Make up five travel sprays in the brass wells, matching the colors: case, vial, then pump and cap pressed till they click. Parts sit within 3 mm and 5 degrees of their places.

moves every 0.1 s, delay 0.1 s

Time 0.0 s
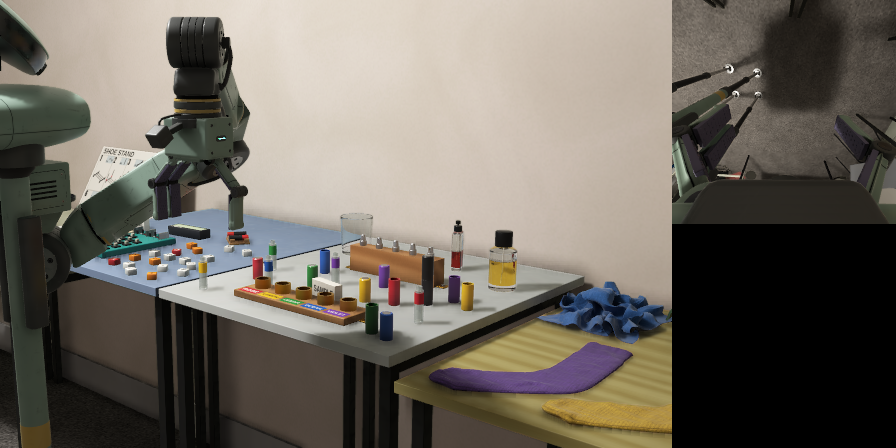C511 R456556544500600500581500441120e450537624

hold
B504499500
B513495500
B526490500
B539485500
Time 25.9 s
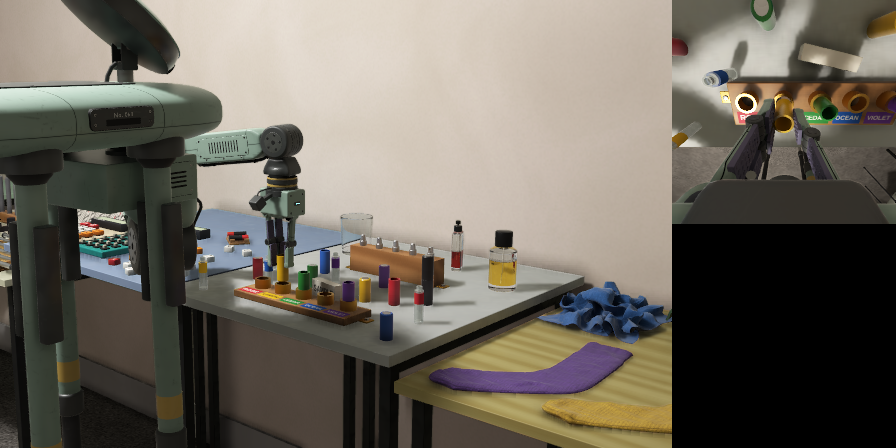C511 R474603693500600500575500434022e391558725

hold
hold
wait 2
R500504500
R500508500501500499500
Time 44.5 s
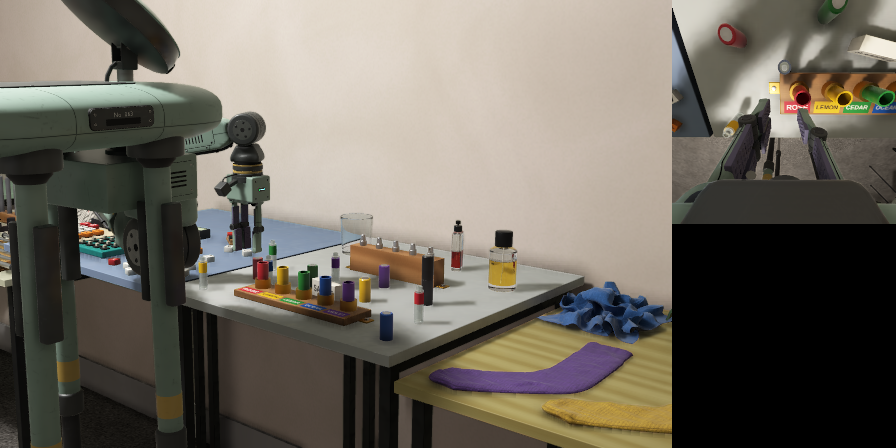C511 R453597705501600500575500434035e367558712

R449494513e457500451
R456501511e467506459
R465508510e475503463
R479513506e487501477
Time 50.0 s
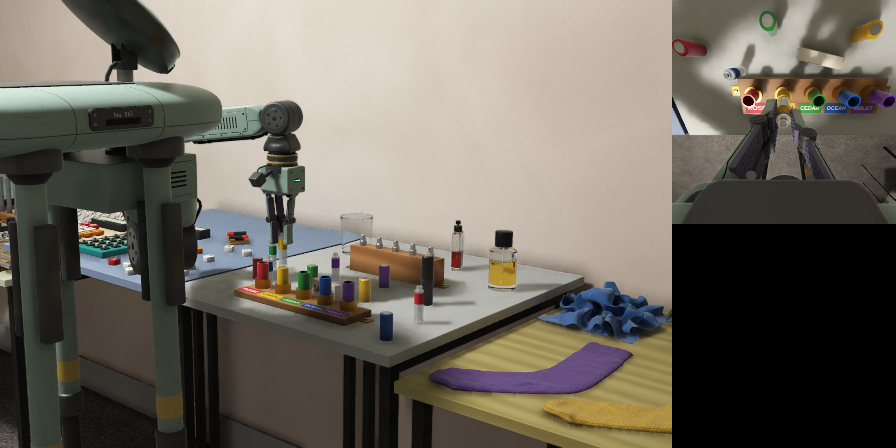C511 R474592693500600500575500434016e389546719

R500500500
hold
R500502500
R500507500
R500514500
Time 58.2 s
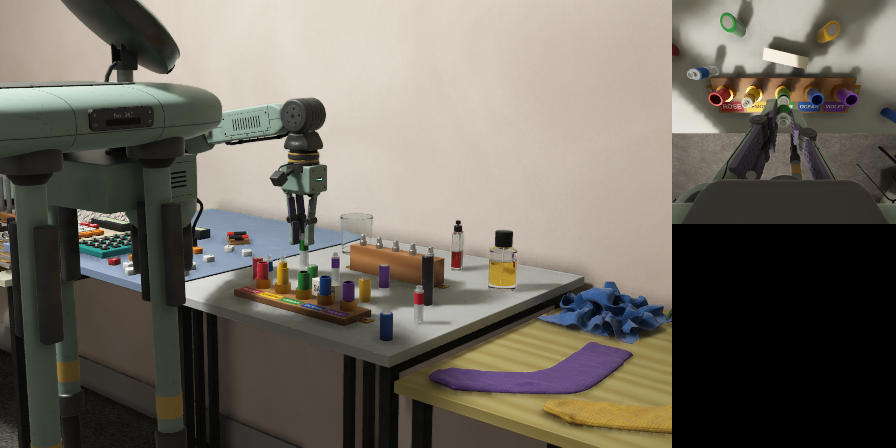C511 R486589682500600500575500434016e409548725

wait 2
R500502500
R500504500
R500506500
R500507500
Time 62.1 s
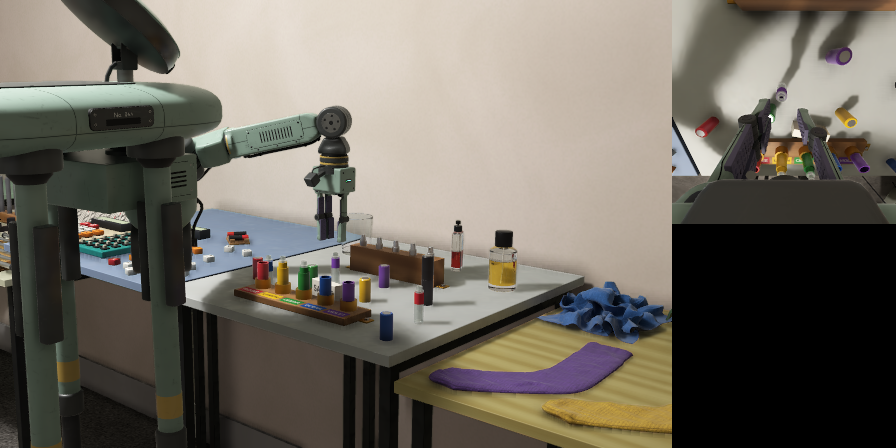C511 R501596722500600499575500434034e414557730

R502511502
hold
R500501500
hold
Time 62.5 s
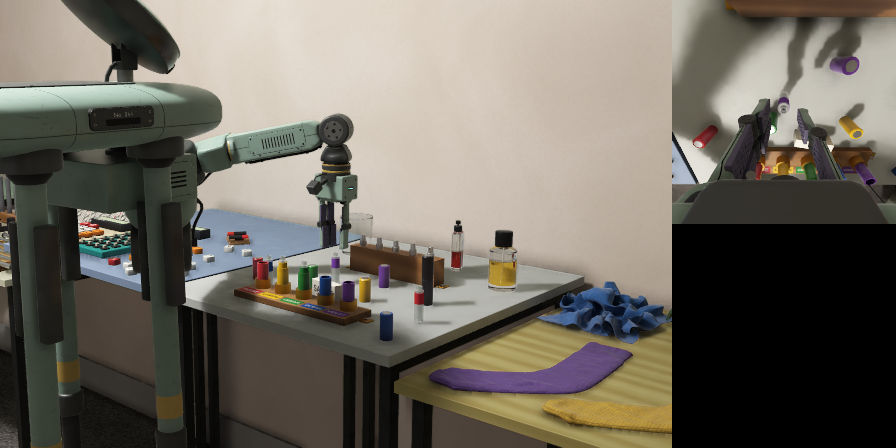C511 R502600724500600500575500434034e414560731

hold
hold
R500509500
R500518500
R500521500
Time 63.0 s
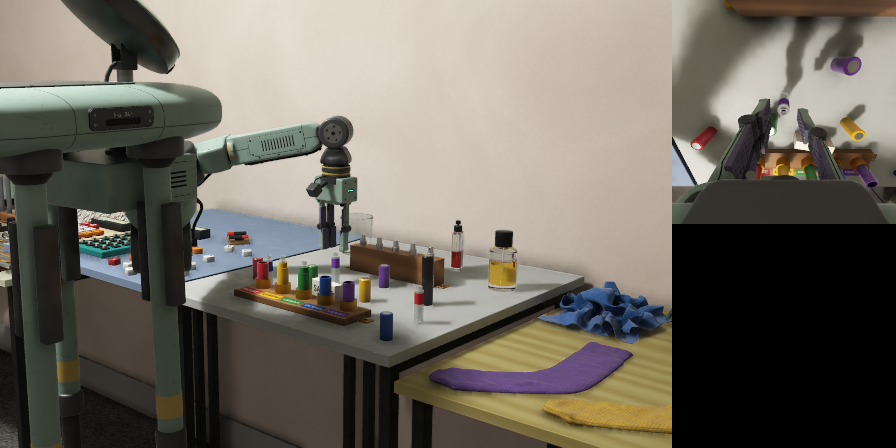C511 R502603723500600500575500434034e414560731

R500518500
R500511500
hold
hold
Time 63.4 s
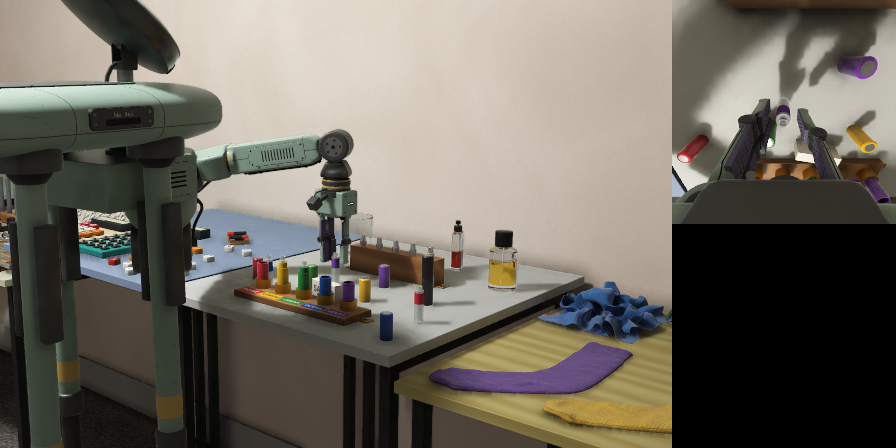C511 R502609724500600500575500434034e413564732

hold
hold
R500500500500500500466
hold
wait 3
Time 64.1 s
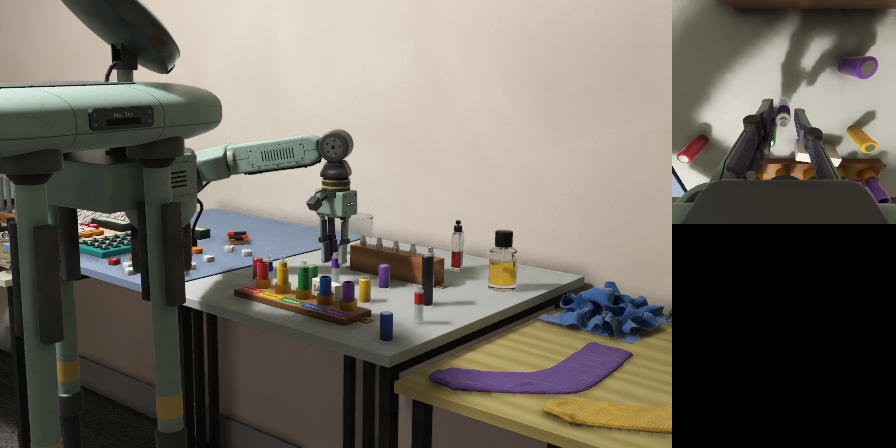C511 R502609724500600500575500434023e413564732

hold
hold
hold
R500495499
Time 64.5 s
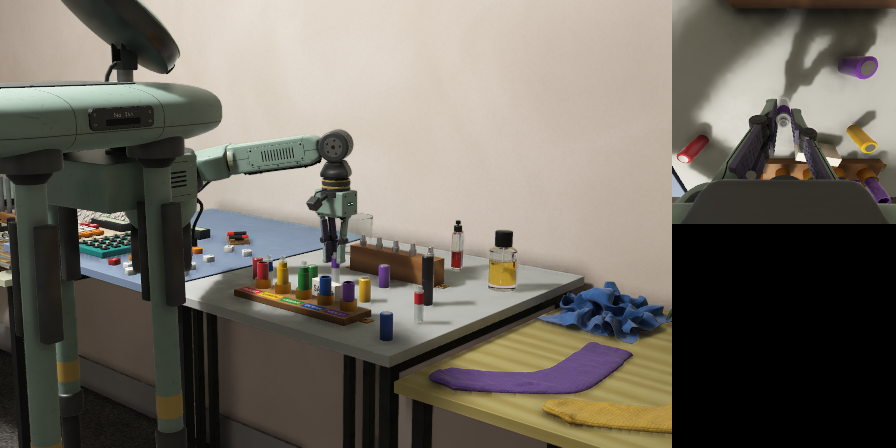C511 R502609724500600500575500434017e413564732

R500486497
R501478488
R503474473
R504474460
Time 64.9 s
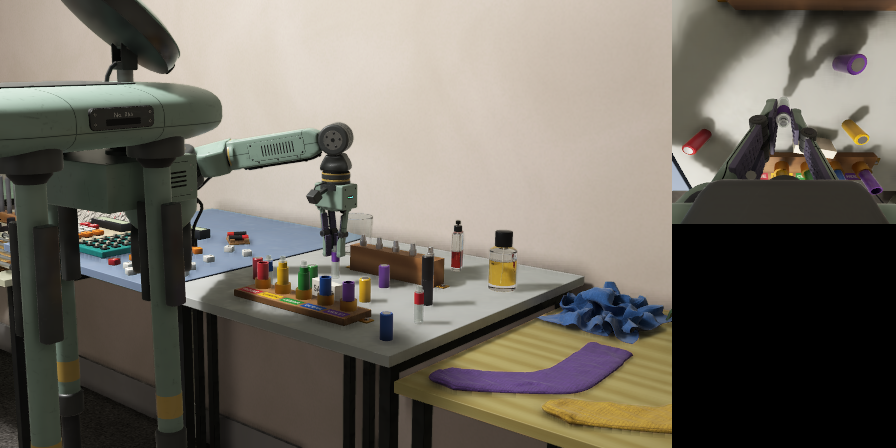C511 R502604721500600500575500434017e414561731

R505477453
R506480449
R506483449
R506485449
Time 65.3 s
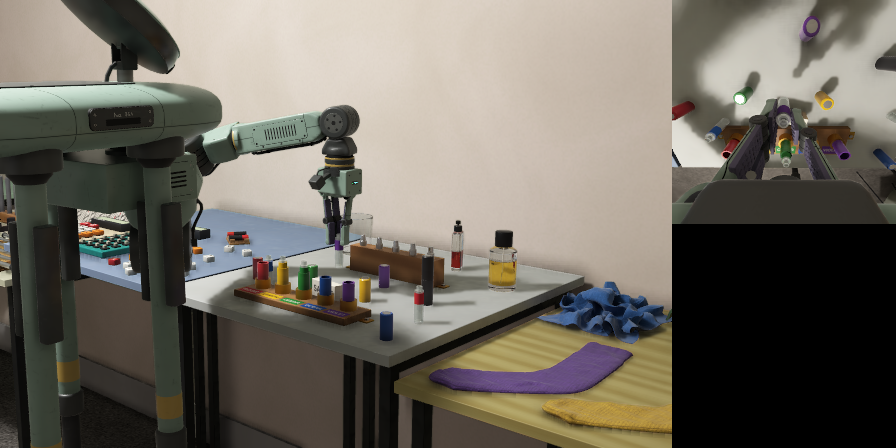C511 R504593702500600501575501434017e421553729

R506486447e523479489
R506487447e526481488
R505489447e534494492
R505494453e534500494
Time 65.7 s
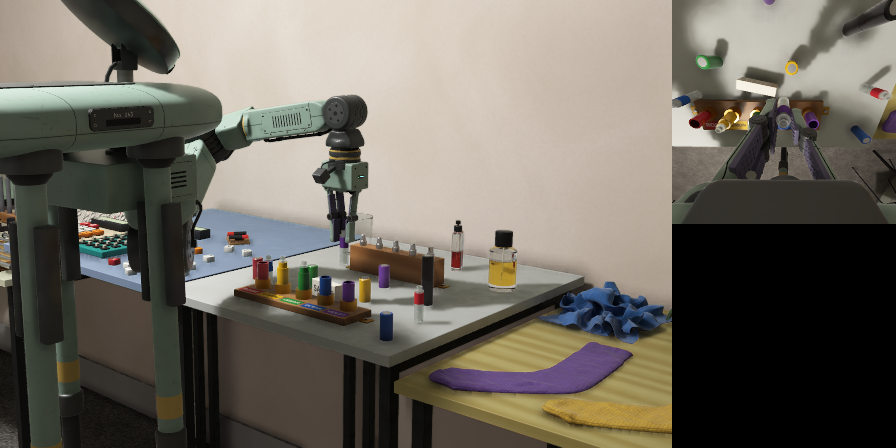C511 R507587680500600501575501434017e431545724

R505501462e526497493
R503507475
R501511488
R500509498
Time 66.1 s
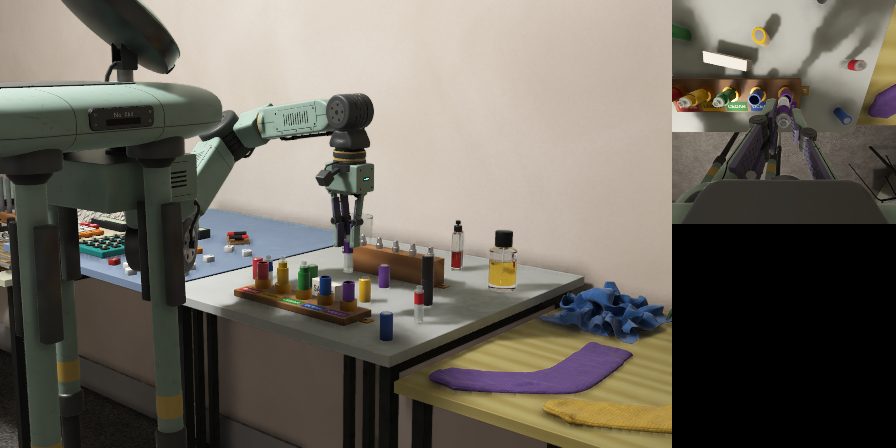C511 R509587663500600501575501434017e442543721

R500505501
hold
hold
hold
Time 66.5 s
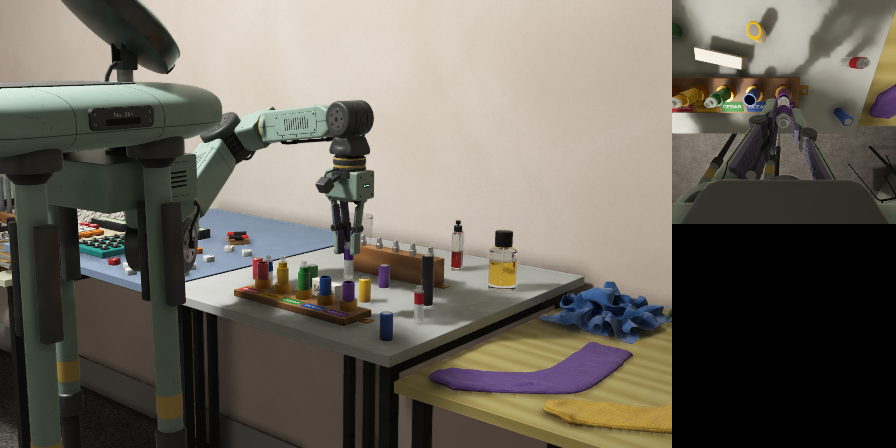C511 R509589662500600500575500434017e443545722

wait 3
R500501500
R500503500
R500506500
R500507500
R500505500
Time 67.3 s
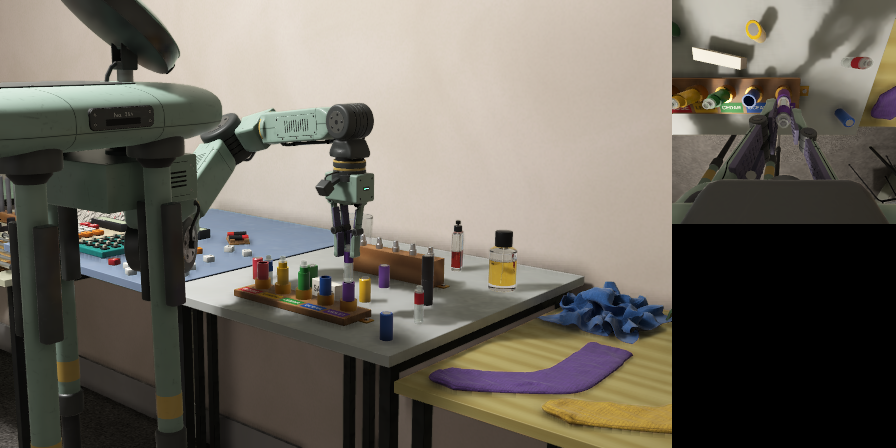C511 R509591662500600500575500434017e443545722

hold
hold
hold
R500507500
R500515500
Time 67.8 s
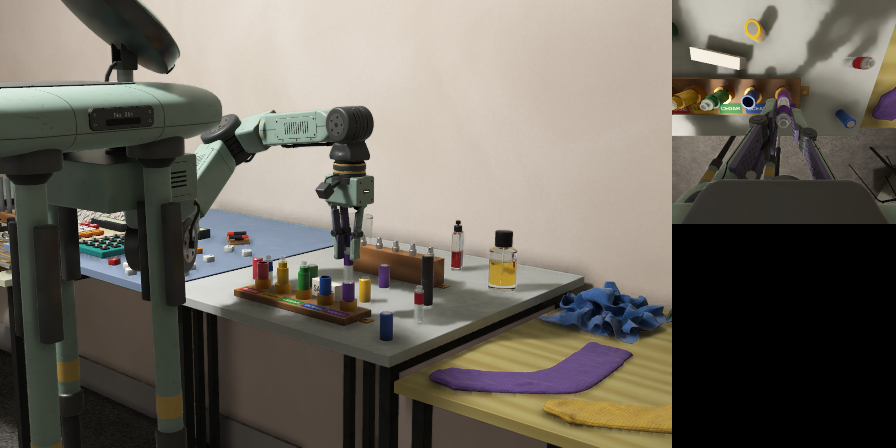C511 R509592662500600500575500434017e443546722

R500521500
R500522500
R500519500
R500514500
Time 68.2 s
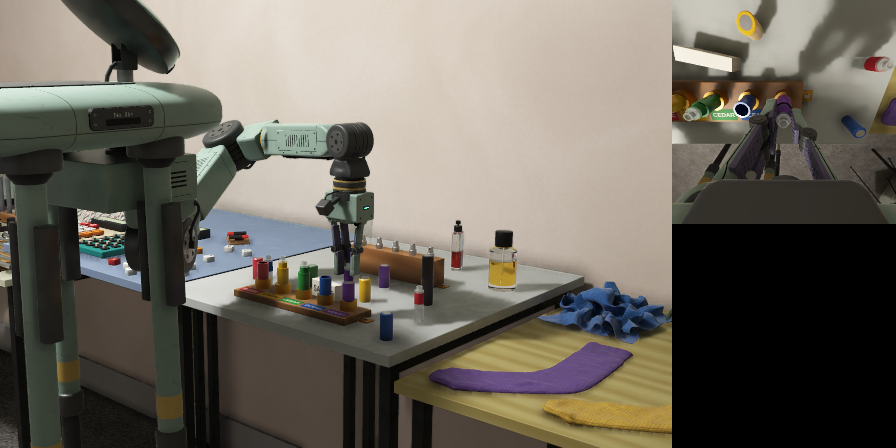C511 R509601662500600500575500434017e443549724

R500507500
hold
hold
hold
R500500500500500500518
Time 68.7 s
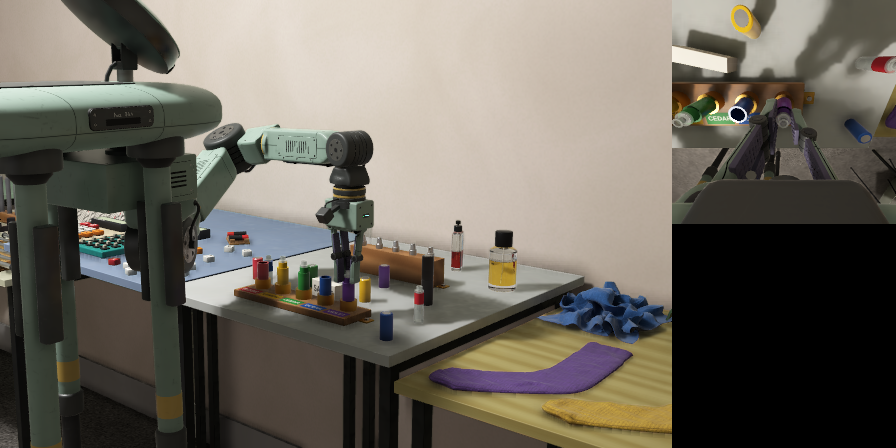C511 R509604662500600500575500434017e444550724

hold
hold
hold
hold
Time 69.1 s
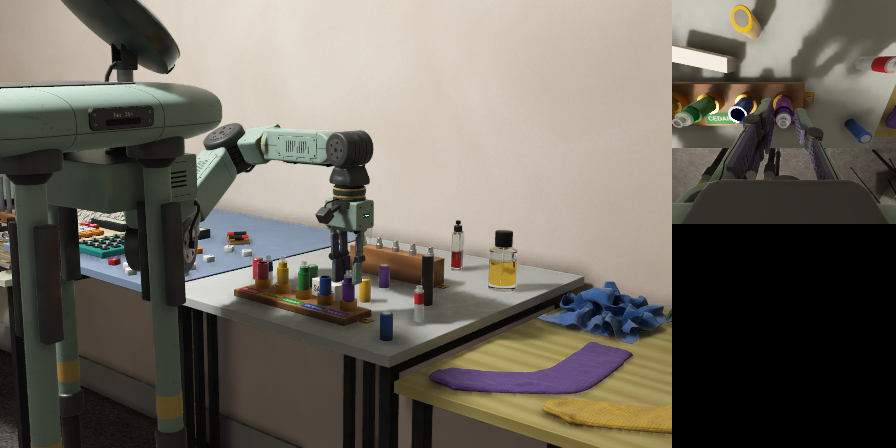C511 R509604662500600500575500434032e444550724

hold
R500495500
R500486500
R504479499
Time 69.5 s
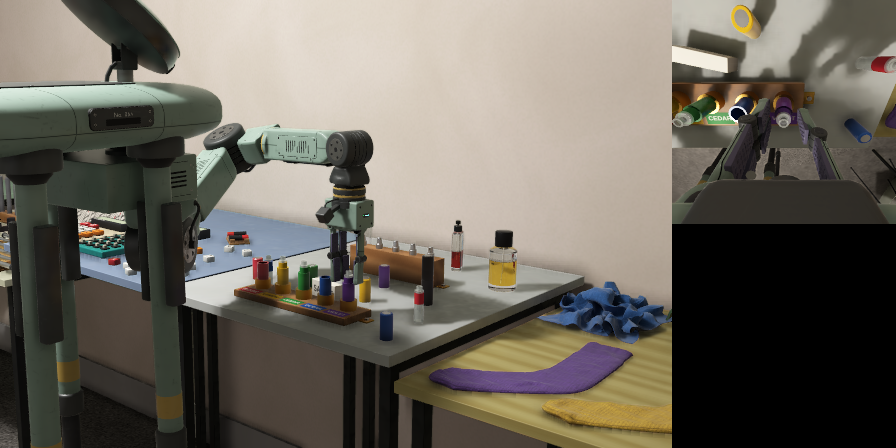C511 R509603662500600500575500434035e443550724

R512476497e514499495
R525480493e529505492
R539488488
R549496485
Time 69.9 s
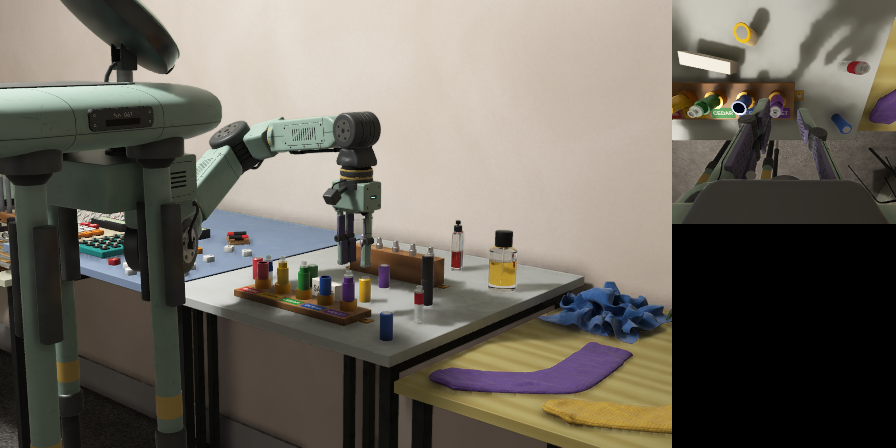C511 R514594661500600500575500434035e449549722

R552500485
R548506486
R542512488
R528516492
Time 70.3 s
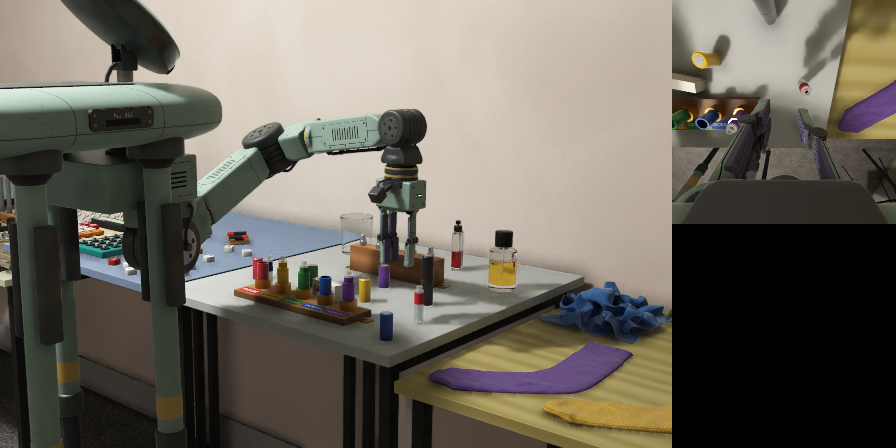C511 R535594655499600500575501434035e468549712

R513517497
R504513500
R500506500
hold
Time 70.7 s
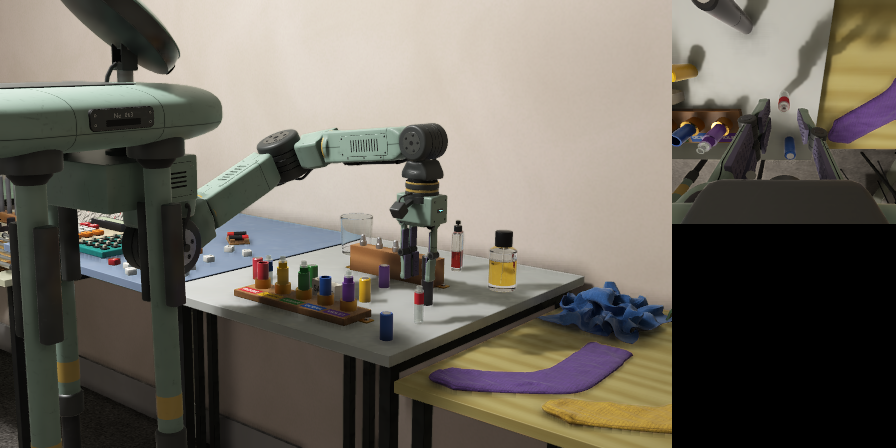C511 R543600653500600500575501434035e474552709

hold
hold
hold
R500509500
R500517500
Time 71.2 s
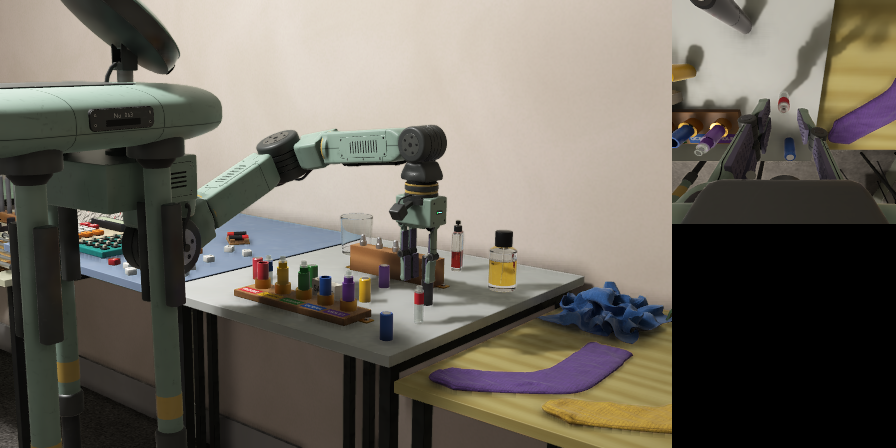C511 R543601653500600500575500434035e474552710

R500520501
R500517500
R500511500
hold
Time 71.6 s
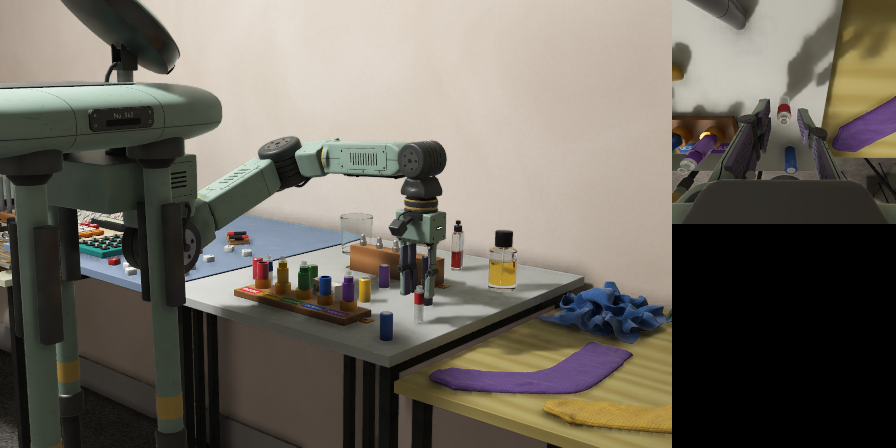C511 R543609653500600500575500434035e474556711

hold
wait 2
R500500500500500500465
hold
hold
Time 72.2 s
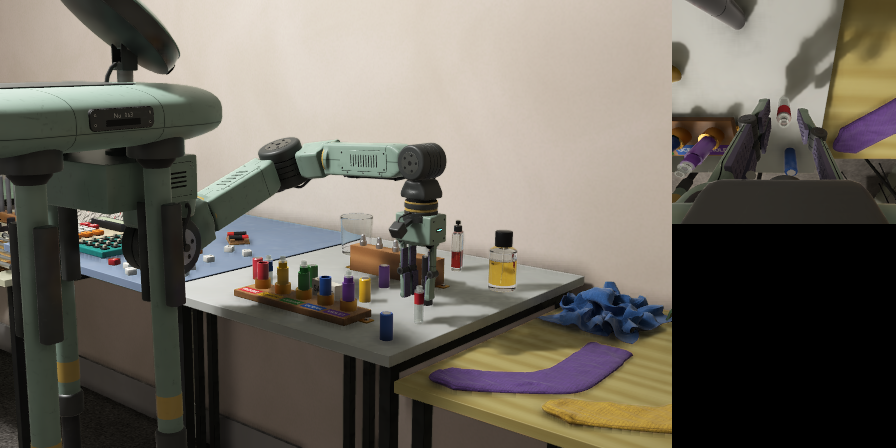C511 R543609653500600500575500434033e474556711

hold
hold
hold
hold
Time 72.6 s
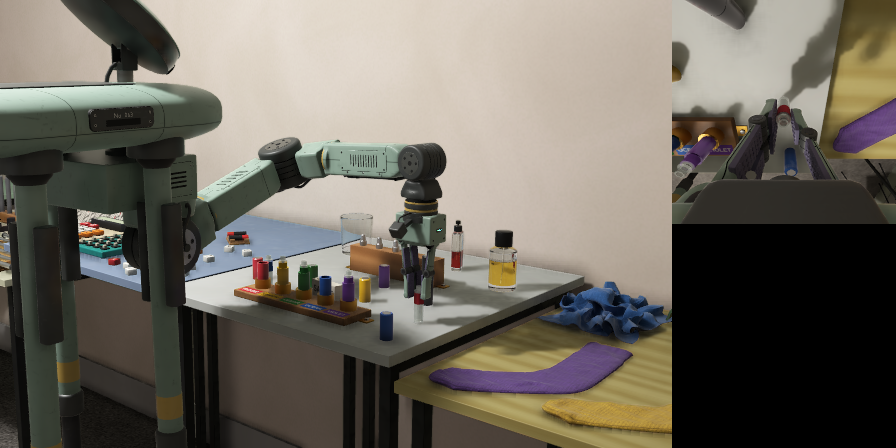C511 R543609653500600500575500434017e474556711

hold
R499495500
R497486502
R488479508
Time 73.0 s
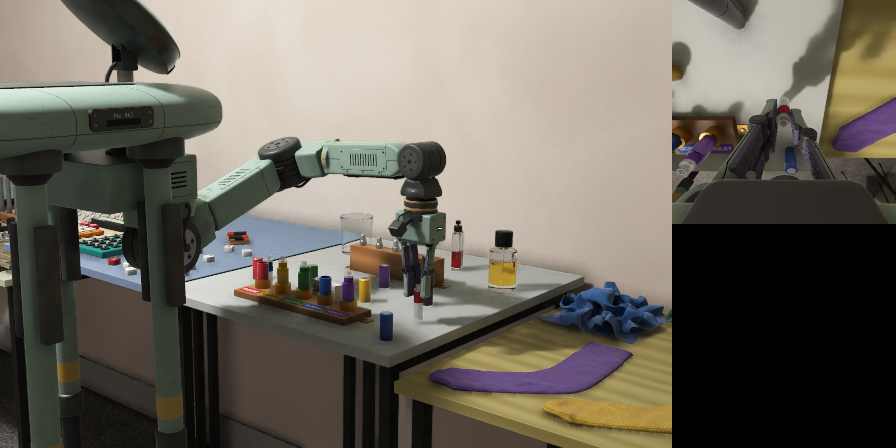C511 R542607653500600500575500434017e474556711

R476475515
R465475522
R459477526
R457480527
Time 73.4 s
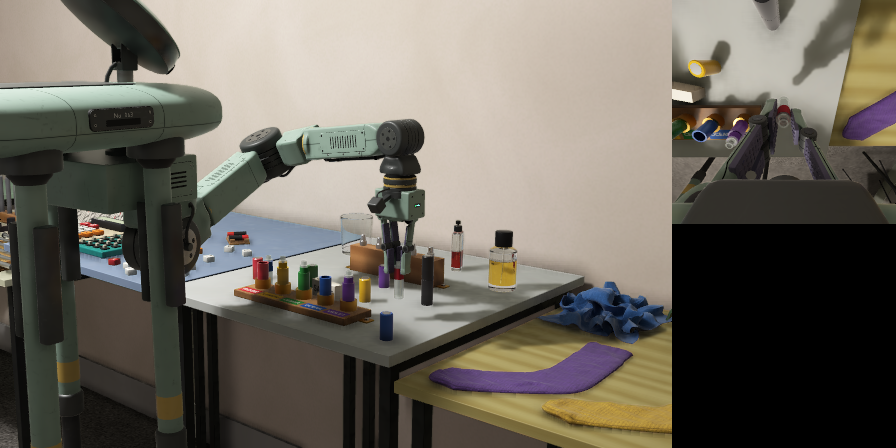C511 R531597660501600500575499434017e464552716

R456481528
R456482528
R456483528
R455484529
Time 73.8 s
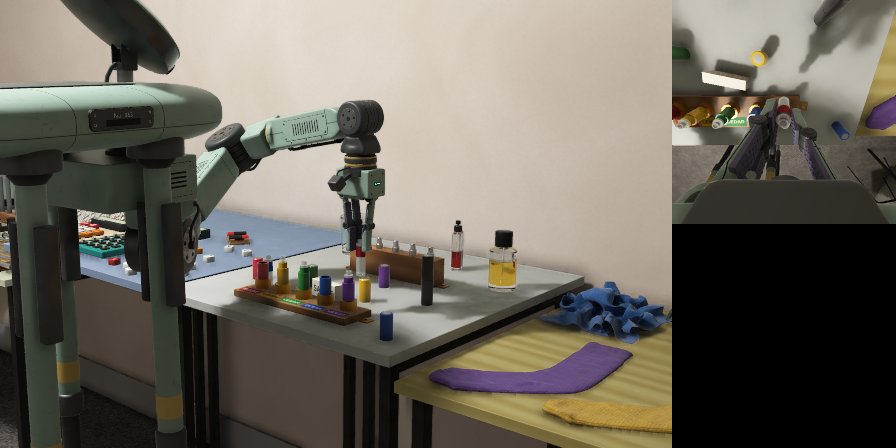C511 R512589672501600500575499434017e445550724

R455485529
R455486529e450504506
R455488528e442495499
R455489529e440495495
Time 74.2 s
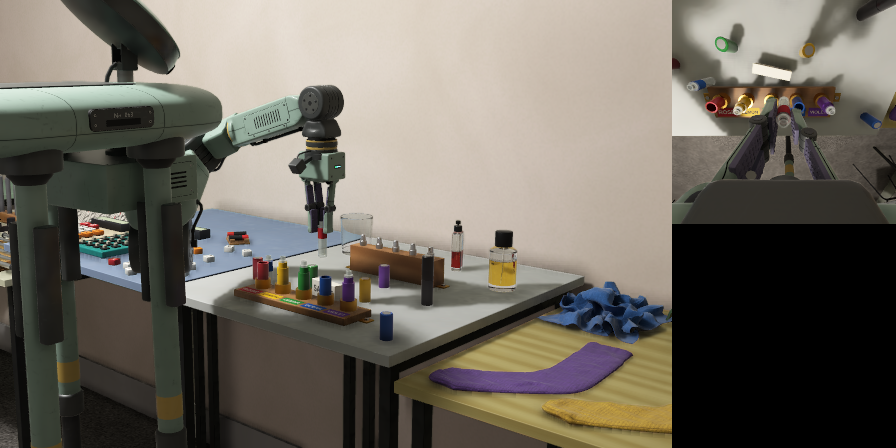C511 R493582684501600500575499434017e423553728

R455491529e439496490
R454495529e437496484
R454501529e437499480
R462510524e447501479
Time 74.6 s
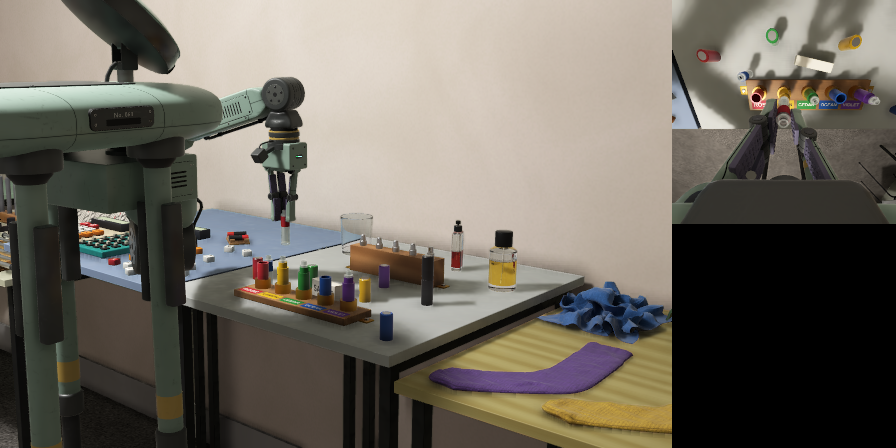C511 R473579696501600500575499434017e396551724

R474521517e462507485
R485523510e479512494
R494519504e491510499
R499511501
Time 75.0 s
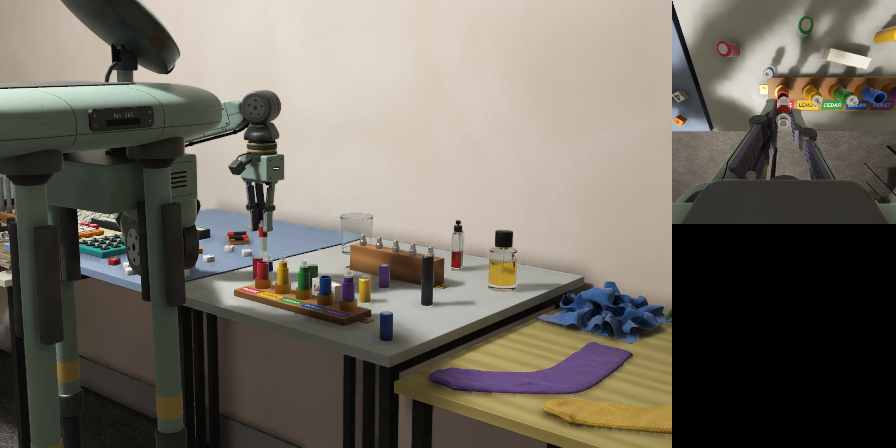C511 R463587703500600500575500434017e379555718

hold
hold
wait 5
R500502500
R500504500
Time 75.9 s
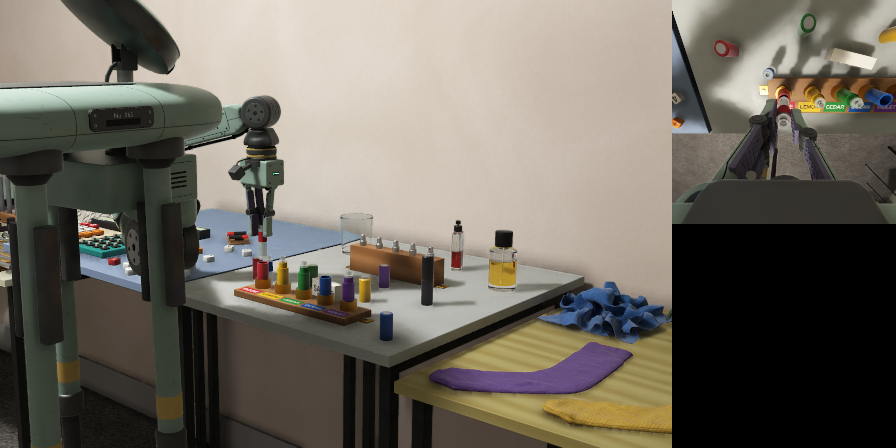C511 R463589703500600500575500434017e378556718

R500506500
R500506500
R500504500
hold
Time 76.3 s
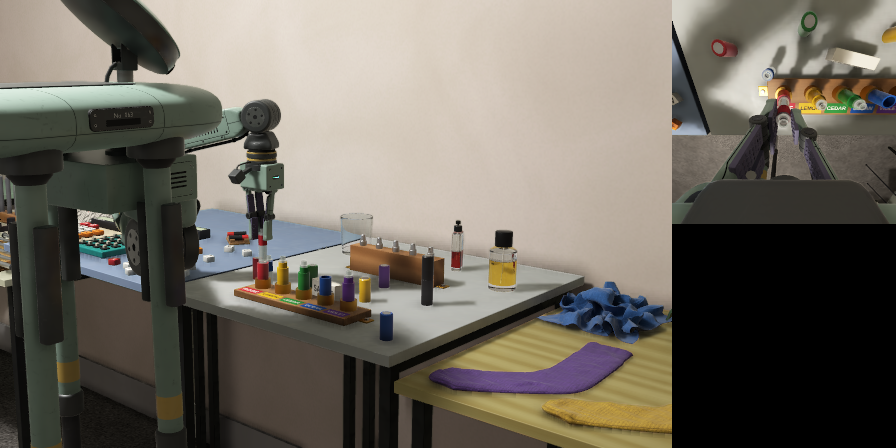C511 R463592703500600500575500434017e378557718

hold
R500507500
R500515500e495497496
R500521500e491493492
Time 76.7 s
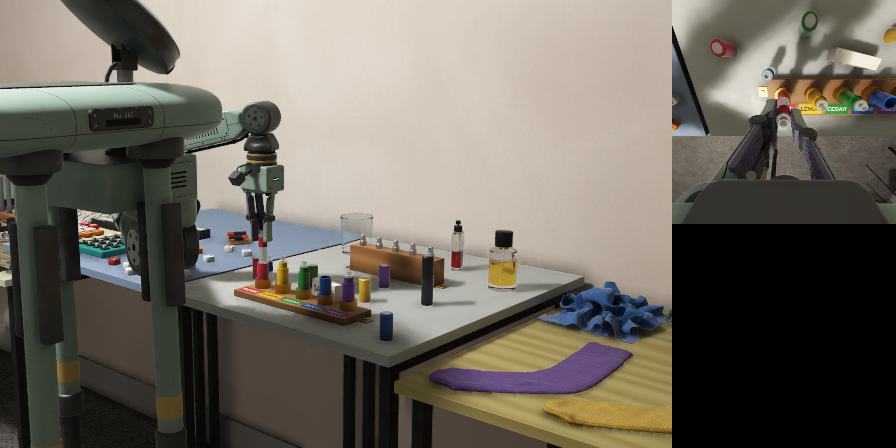C511 R463593703500600500575500434017e378558719

R500523500e493497494
R500519499e496504499
R500513500e498505501
R500507500
